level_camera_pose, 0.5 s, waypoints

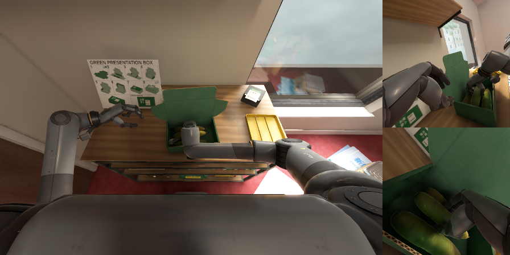R -9 647 358, 13 99 4, -12 -2 99, 30, tips 16 23 124, 26 69 125, 6 70 124, -15 69 121. L -241 466 328, 64 77 8, -52 50 -69, 29, tips 17 -24 123, 26 -70 124, 6 -70 124, -13 -40 67. Base. Head 0 58. Camera 1490, 0 85 53, 100 0 0
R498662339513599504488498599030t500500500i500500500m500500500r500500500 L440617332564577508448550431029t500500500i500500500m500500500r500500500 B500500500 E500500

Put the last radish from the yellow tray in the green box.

R498663339513599502488500599015t500520495i500493499m500493498r500498499 L440606339579561507474545415030t500501500 E501500
